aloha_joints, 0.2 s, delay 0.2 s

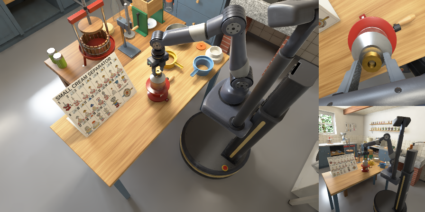R joints -32 28 82 1 70 -138, 441 243 224, 0 1 -100, -17 -98 -1, 44. Torso joints 481. Base. Camera -66 838 1155, 33 -39 -86, -76 -65 1
[-0.561, 0.488, 1.432, 0.010, 1.217, -2.409, 0.40, 0.481, 0.000, 0.000, 0.000]

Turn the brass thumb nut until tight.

[-0.560, 0.488, 1.433, 0.012, 1.214, -2.602, 0.18, 0.481, 0.000, 0.000, 0.000]
